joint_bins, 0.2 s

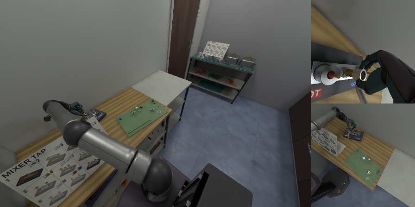R joints -18 74 -31 27 -7 62 22, 795 23 122, -22 -43 -88, 95 -28 -10, 25, tips 15 27 124, 23 68 125, 6 67 125, -10 43 56, -22 42 51. Torso joints 685. Base. Camera -3 91 756, 46 -56 -68, -77 -64 0

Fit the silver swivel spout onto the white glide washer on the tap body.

128 128 128 128 128 127 128 28 128 128 128 128 128 128 128 128 128 128 128 128 128 128 128 128 128 128 128
